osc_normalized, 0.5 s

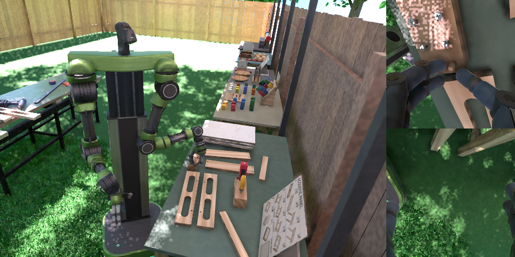R 424 -93 806, 33 9 -94, 92 -27 29, 126, tips 0 -75 146, 12 74 147, -12 74 147. L 91 418 842, -8 -25 -97, 75 62 -22, 13, tips 0 15 146, 12 -14 147, -12 -14 147. Base. Camera 1468 -78 1867, -84 29 -46, 30 95 6

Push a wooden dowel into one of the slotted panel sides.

[0.001, -0.002, 0.000, 0.000, 0.000, 0.000, -1.00, 0.000, 0.000, 0.000, 0.000, 0.000, 0.000, 0.000, 0.000, 0.000, 0.003, -0.001, -0.016, 0.000, 0.000, 0.000, 0.79, 0.000, 0.008, 0.005, 0.000, 0.000, 0.000, 0.000, 0.000, 0.000, 0.000, 0.000, 0.000]
